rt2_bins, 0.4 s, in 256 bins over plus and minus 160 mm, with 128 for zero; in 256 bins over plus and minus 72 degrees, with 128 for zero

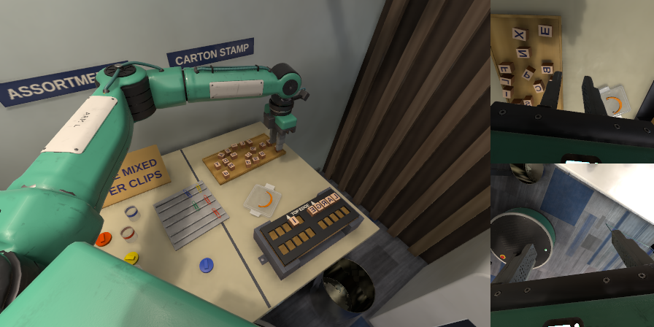R 346 -531 307, 0 0 -100, 0 -100 0, 110. L 669 134 104, -1 -1 -100, -70 -72 1, 30. Base. Head 22 45. Camera 129 28 558, 65 26 -71, 37 -93 0

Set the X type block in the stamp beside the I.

0 128 128 128 128 128 128 0 189 158 97 129 127 125 185 128 128 128 128 128
